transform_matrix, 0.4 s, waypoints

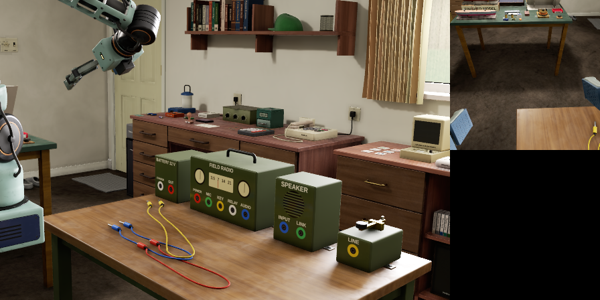R 331 96 444, 2 88 -47, 97 10 23, 138. Base. Camera -381 -1200 541, 66 73 -19, 74 -67 2
matrix: -0.249 0.968 0.021 0.331 0.458 0.099 0.884 0.096 0.853 0.230 -0.468 0.444; gripper: 0.138
base: 0.000 0.000 0.000

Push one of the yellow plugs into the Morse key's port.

matrix: -0.189 0.978 0.092 0.365 0.409 -0.007 0.912 0.107 0.893 0.210 -0.399 0.405; gripper: 0.093
